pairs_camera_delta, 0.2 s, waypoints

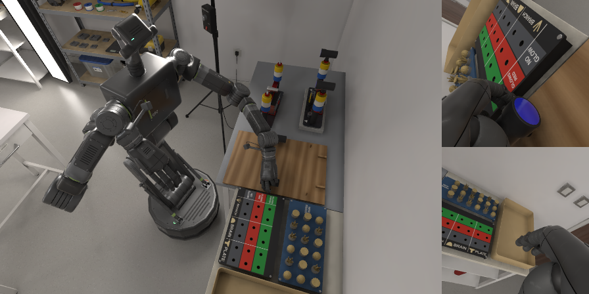R -178 79 806, 5 61 79, 84 40 -37, 96, tips 15 -12 123, 21 106 124, 4 106 125, -13 107 122, -28 104 102. L 228 171 1243, 31 64 70, 27 -77 58, 56, tips 15 -11 125, 23 -82 125, 6 -82 125, -10 -40 65, -21 -39 60. Base. Camera 1126, -5 -61 -79

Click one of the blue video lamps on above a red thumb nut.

R: position x=+0 y=+0 z=+0 | L: position x=+0 y=+0 z=+1 rotation rx=+0.1 ry=+0.0 rz=+0.0 grip=+1 thumb thumb_x=+0 thumb_y=+0 thumb_z=+0 index index_x=+0 index_y=+0 index_z=+0 middle middle_x=+0 middle_y=+0 middle_z=+0 ring ring_x=+0 ring_y=+0 ring_z=+0 little little_x=+0 little_y=+0 little_z=+0 | base forward=+0 left=+0 turn_left=+0.0
